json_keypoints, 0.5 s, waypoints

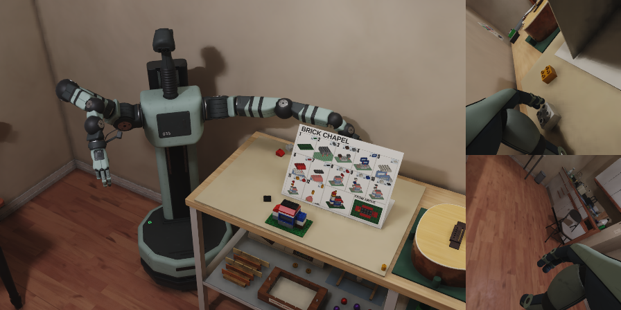R 512 -270 224, 0 0 -100, 100 8 0, 46, tips 13 10 104, 20 68 106, 5 69 106, -8 34 55. L 422 786 32, 2 4 -100, -62 -78 -4, 81, tips 12 10 103, 20 -88 105, 5 -90 106, -8 -34 56. Base. Camera 1996 -32 1335, -81 13 -58, 17 99 -2
{"right": {"points": [511.4, -269.7, 343.6, 479.0, -272.9, 223.5, 544.3, -267.6, 223.6], "thumb": [12.6, 10.0, 104.3], "index": [19.6, 67.8, 105.7], "middle": [5.0, 68.6, 105.6], "ring": [-8.3, 33.8, 55.2]}, "left": {"points": [419.6, 781.2, 152.2, 390.8, 746.4, 30.2, 453.4, 825.1, 34.5], "thumb": [12.3, 10.4, 103.2], "index": [19.8, -88.1, 104.6], "middle": [5.3, -89.9, 105.6], "ring": [-8.4, -33.8, 55.5]}, "base": [0.0, 0.0, 0.000]}

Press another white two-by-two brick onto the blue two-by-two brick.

{"right": {"points": [511.3, -269.7, 343.6, 478.8, -272.9, 223.6, 544.3, -267.5, 223.7], "thumb": [12.8, 9.6, 104.2], "index": [19.5, 67.7, 105.5], "middle": [4.9, 68.6, 105.5], "ring": [-8.3, 34.2, 55.6]}, "left": {"points": [419.3, 781.4, 149.0, 394.1, 750.9, 27.2, 449.6, 820.8, 31.0], "thumb": [12.5, 1.3, 104.5], "index": [19.6, -82.9, 105.1], "middle": [5.2, -81.2, 105.6], "ring": [-8.5, -33.7, 55.1]}, "base": [0.0, -0.1, 0.000]}
